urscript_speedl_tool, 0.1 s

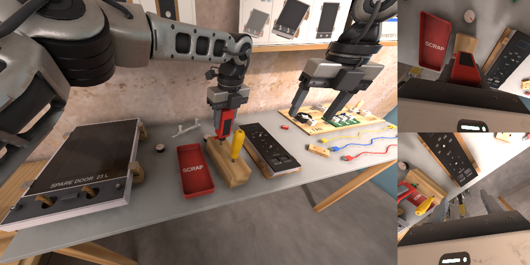R 290 182 294, 0 100 0, 99 0 -17, 75. L 83 259 356, 0 100 0, 93 0 36, 42. Base. Head 0 40. Camera 426, 0 64 77, 100 0 0

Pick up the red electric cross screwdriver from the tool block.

speedl(in_tool([0.000, 0.000, 0.000, 0.00, 0.00, 0.00]), a=5) # right
rq_move(81) # right
speedl(in_tool([-0.001, 0.000, -0.137, 0.00, 0.00, 0.00]), a=5) # left
rq_move(181) # left
set_base([0.000, 0.000, 0.00])
set_head([0.00, 0.00])
